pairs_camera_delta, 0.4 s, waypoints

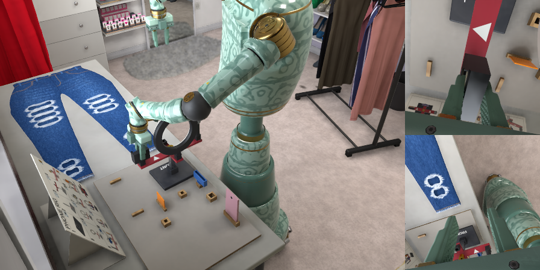R -183 -413 1653, 3 79 61, 89 -30 35, 41. L -242 77 1454, -4 82 58, 58 49 -65, 21. Base. Camera 1144, -2 -79 -61

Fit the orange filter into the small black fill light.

R: position x=+0 y=-1 z=+0 rotation rx=-0.2 ry=+0.1 rz=+0.0 | L: rotation rx=-0.3 ry=+0.0 rz=-0.1 grip=+16 | base forward=+0 left=+0 turn_left=+0.0
